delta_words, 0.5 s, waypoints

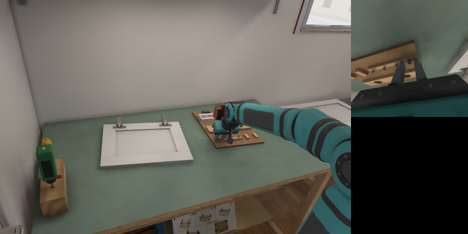R 262 651 953, -10 88 46, -98 0 -20, 24. Base. Camera 1512, 4 50 86, 100 -8 0

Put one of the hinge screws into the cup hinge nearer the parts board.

R up 4 tipaway 0 close 24 B500500500
